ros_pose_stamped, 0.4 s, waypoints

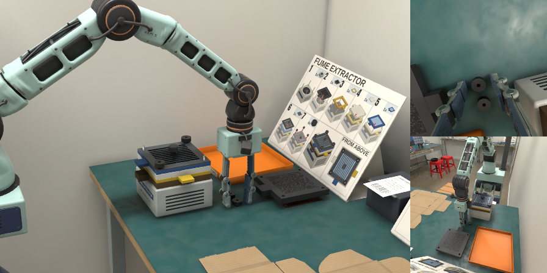R 622 -30 27, 0 0 -100, -100 -1 0, 46. Base. Camera -48 -1366 806, 37 85 -38, 92 -39 1
pose: {position: {x: 0.6216, y: -0.0299, z: 0.0266}, orientation: {x: 0.712, y: -0.702, z: 0.000, w: 0.002}}
gripper: {position: 0.0457}
base: {forward: 0.0000, left: 0.0000, turn_left: 0.000}

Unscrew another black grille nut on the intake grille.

pose: {position: {x: 0.6218, y: -0.0287, z: 0.0727}, orientation: {x: 0.556, y: -0.831, z: 0.000, w: 0.002}}
base: {forward: -0.0001, left: -0.0001, turn_left: 0.000}
